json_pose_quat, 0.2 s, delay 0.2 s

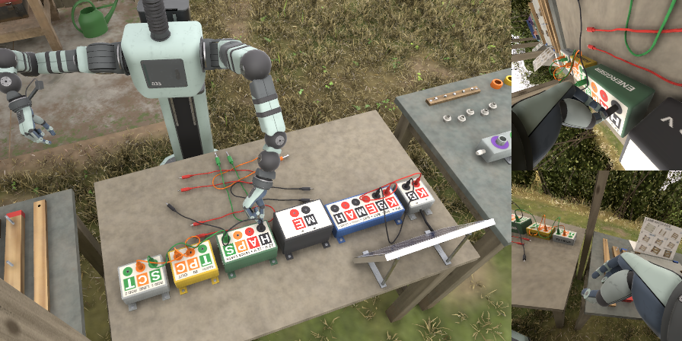R 350 -369 255, 5 53 -85, 99 -10 0, 14, tips 12 21 104, 13 58 105, 6 36 62, -8 34 55. L 619 302 111, 63 32 -71, -24 95 22, 0, tips 12 -35 103, 14 -43 105, 5 -37 57, -9 -35 51. Base. Camera 1229 254 1238, -58 3 -81, 6 100 0
{"right": {"position": [0.350, -0.369, 0.255], "rotation": [0.185, -0.714, -0.644, -0.204], "gripper": 0.014, "thumb": [0.012, 0.021, 0.104], "index": [0.013, 0.058, 0.105], "middle": [0.006, 0.036, 0.062], "ring": [-0.008, 0.034, 0.055]}, "left": {"position": [0.619, 0.302, 0.111], "rotation": [0.355, -0.074, 0.921, 0.146], "gripper": 0.000, "thumb": [0.012, -0.035, 0.103], "index": [0.014, -0.043, 0.105], "middle": [0.005, -0.037, 0.057], "ring": [-0.009, -0.035, 0.051]}, "base": [0.000, 0.000, 0.000]}

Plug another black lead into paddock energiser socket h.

{"right": {"position": [0.350, -0.368, 0.255], "middle": [0.005, 0.036, 0.062]}, "left": {"position": [0.619, 0.301, 0.110], "rotation": [0.354, -0.073, 0.921, 0.147], "thumb": [0.014, -0.046, 0.099], "index": [0.017, -0.028, 0.099], "middle": [0.005, -0.037, 0.055], "ring": [-0.009, -0.035, 0.049]}}
